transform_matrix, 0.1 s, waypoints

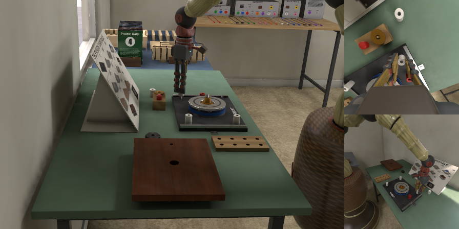R 654 -297 65, 1 0 -100, -11 -99 0, 21. Base. Camera 302 1187 577, 23 -89 -38, -96 -27 4
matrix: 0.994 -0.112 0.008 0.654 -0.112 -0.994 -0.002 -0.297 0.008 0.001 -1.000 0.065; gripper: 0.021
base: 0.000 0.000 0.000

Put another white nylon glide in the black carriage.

matrix: 0.995 -0.103 0.004 0.654 -0.103 -0.995 -0.002 -0.298 0.004 0.002 -1.000 0.051; gripper: 0.013
base: 0.001 0.000 0.000
